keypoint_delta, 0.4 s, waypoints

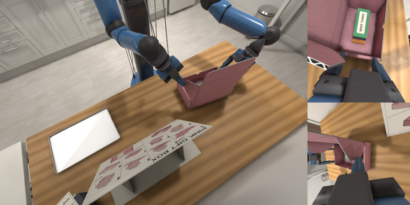R 93 514 382, 59 80 -10, -74 49 -47, 0. L 351 607 497, -51 84 -19, -34 0 94, 80. Base. Camera 692, -6 87 48, 100 6 0

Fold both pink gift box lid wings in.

R556511526499497470490499468 L498509500499502504503502495 B500500500
